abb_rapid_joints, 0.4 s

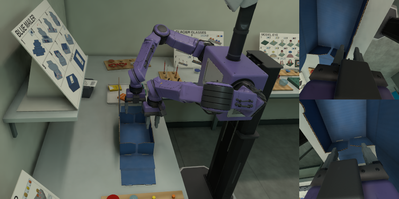R joints 108 21 62 94 -50 -81 2, 493 -48 907, 1 0 -100, 100 -4 1, 76. L joints 121 34 56 116 -51 -77 6, 428 106 932, 1 0 -100, -100 -7 -1, 33. Torso joints 736. Base. Camera 626 987 1661, -17 -82 -54, -99 15 8
T_ROB_R: MoveAbsJ [108.5,20.8,62.4,94.3,-50.2,-81.3,1.7], vmax, fine, tool0;
T_ROB_R: g_MoveTo 75.6;
T_ROB_L: MoveAbsJ [121.1,34.1,55.5,115.9,-51.2,-77.3,6.3], vmax, fine, tool0;
T_ROB_L: g_MoveTo 32.9;
Set_torso [736.2];
Set_base [0.0,0.0,0.0];

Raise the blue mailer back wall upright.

T_ROB_R: MoveAbsJ [107.4,20.4,62.0,93.5,-50.6,-80.9,1.3], vmax, fine, tool0;
T_ROB_R: g_MoveTo 76.0;
T_ROB_L: MoveAbsJ [126.9,35.3,46.3,110.8,-48.6,-71.7,37.8], vmax, fine, tool0;
T_ROB_L: g_MoveTo 33.3;
